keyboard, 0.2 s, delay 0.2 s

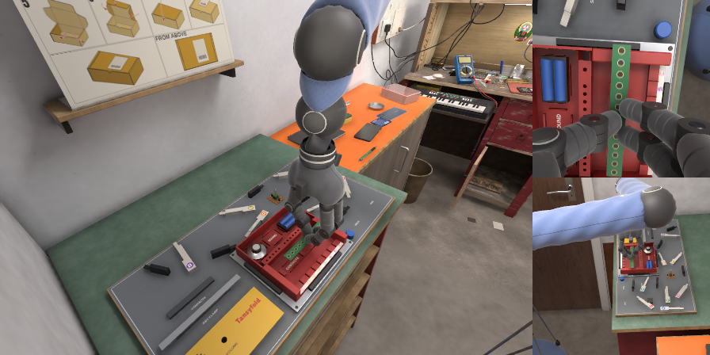R 77 435 383, 1 100 -1, 73 -1 -68, 0, tips 0 -11 177, 15 7 178, -15 7 178. Camera 524, -3 60 80, 100 4 0

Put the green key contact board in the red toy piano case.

> a2 f3 s1
